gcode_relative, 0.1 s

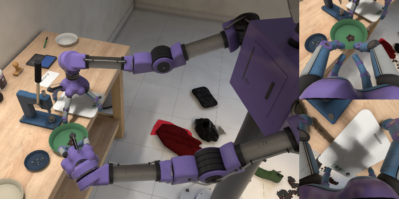R 779 -367 18, 3 1 -100, -45 -89 -2, 195, tips 0 -128 167, 120 2 169, 0 127 167, -119 0 169. L 794 -54 57, 21 -78 -59, -58 -58 57, 42, tips 0 30 179, 31 0 179, 0 -31 179, -31 0 179. Camera 681 626 1007, -19 -69 -70, -97 22 4

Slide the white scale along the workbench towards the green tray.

T1 G91 G1 X0.2 Y-0.4 Z4.1
T1 M100 (index) 1.9 -1.0 -0.4
T1 M100 (ring) -1.9 0.2 -0.6
T2 G91 G1 X0.0 Y0.0 Z0.0 A0.0 B0.0 C0.0 S41.8
